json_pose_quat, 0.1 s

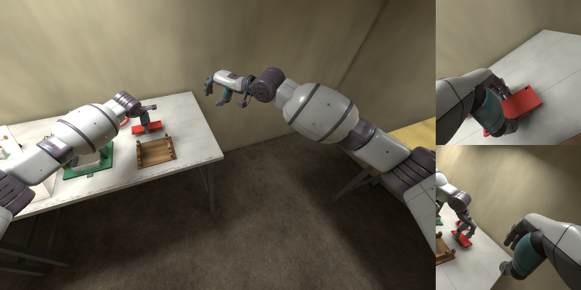R 803 17 263, 36 40 -84, 58 61 54, 38, tips 21 29 153, 33 88 155, 9 87 154. L 875 386 37, 1 1 -100, -94 -34 -1, 51, tips 21 -23 153, 33 -94 155, 9 -95 154. Base. Head 0 48. Camera 173 0 660, 67 0 -74, 0 -100 0
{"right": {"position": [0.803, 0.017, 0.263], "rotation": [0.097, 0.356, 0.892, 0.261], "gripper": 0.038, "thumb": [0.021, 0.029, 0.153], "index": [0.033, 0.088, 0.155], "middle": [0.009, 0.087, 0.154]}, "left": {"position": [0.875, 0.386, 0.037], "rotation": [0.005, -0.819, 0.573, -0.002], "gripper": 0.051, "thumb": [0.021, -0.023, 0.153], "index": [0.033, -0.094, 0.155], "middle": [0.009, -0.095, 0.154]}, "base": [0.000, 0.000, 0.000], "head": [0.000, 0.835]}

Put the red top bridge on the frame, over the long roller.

{"right": {"gripper": 0.039}, "left": {"position": [0.875, 0.386, 0.045], "gripper": 0.036, "thumb": [0.025, -0.063, 0.141], "index": [0.031, -0.072, 0.150], "middle": [0.008, -0.075, 0.148]}}
